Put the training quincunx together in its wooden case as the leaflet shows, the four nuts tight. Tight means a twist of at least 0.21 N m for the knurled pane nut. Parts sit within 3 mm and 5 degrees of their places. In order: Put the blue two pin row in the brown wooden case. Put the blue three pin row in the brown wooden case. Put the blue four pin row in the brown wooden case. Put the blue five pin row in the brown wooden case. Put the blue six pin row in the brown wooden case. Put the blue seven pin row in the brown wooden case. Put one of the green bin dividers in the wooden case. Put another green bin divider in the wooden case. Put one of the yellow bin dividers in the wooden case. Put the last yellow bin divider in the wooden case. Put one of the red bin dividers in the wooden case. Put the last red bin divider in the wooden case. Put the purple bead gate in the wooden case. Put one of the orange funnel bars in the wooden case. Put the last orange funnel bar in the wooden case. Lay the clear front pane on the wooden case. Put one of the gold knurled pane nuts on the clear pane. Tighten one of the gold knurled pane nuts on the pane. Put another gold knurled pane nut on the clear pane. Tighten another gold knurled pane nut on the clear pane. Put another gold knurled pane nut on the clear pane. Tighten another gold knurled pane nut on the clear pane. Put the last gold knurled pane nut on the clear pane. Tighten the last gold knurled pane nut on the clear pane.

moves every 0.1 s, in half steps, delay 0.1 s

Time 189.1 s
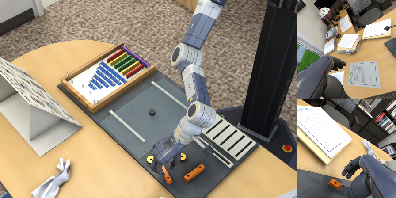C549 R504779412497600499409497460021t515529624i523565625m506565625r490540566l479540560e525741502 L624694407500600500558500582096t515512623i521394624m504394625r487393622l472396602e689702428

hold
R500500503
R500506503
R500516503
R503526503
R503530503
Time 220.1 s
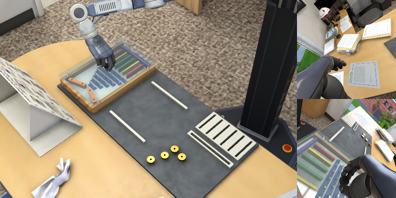C549 R447775530498600499569500428015t515531624i524562625m506561625r490543556l478542550e497725574 L624694407500600500558500582096t515512623i521394624m504394625r487393622l472396602e689702428

hold
R503496503500498500500
R503496503500496500500
R501496501500496500500
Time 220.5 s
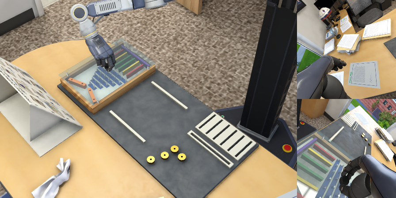C549 R447775531498600499569500427015t515531624i524562625m506561625r490543556l478542550e497725574 L624694407500600500558500582096t515512623i521394624m504394625r487393622l472396602e689702428

R500498500i497486495
R501498499500502500500
R501496499500504500500
R503496500
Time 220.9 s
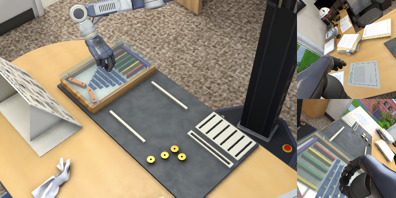C549 R447775530499600499569500427015t515531624i523562625m506561625r490543556l478542550e497725574 L624694407500600500558500582096t515512623i521394624m504394625r487393622l472396602e689702428

R504498502
R503498503499498499500
R500498503
R500498500
